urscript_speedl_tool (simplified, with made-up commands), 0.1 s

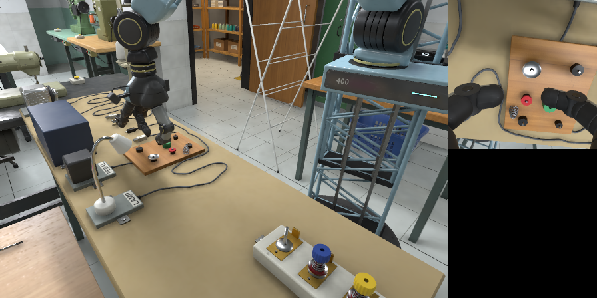R -195 344 679, 1 100 0, -70 0 71, 42, tips 0 -34 158, 30 124 157, 0 32 160, -30 124 157. Camera 438, 0 49 87, 100 0 0

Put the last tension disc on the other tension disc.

speedl(in_tool([0.004, 0.024, 0.090, 0.02, 0.00, 0.03]), a=5)
rq_move(185)
set_thumb([0.000, 0.000, 0.000])
set_index([0.000, 0.000, 0.000])
set_middle([0.000, 0.000, 0.000])
set_ring([0.000, 0.000, 0.000])
